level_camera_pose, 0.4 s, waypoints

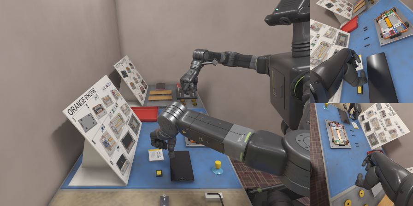R 177 363 1020, 0 100 0, -74 0 -67, 15, tips 17 26 107, 17 68 108, 6 44 74, -10 40 66, -21 39 59. L 24 436 598, 1 100 1, 29 0 -96, 17, tips 17 -24 107, 17 -70 108, 6 -44 74, -10 -40 66, -22 -39 59. Base. Camera 470, -2 37 93, 100 5 0
R544591505500600500426500433015t500500500i500500500m500500500r500500500l500500500 L506609399501600501529500404017t500500500i500500500m500500500r500500500l500500500 B500500500

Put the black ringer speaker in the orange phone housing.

Ri499500501 L496613383500600500500500400018r500500499
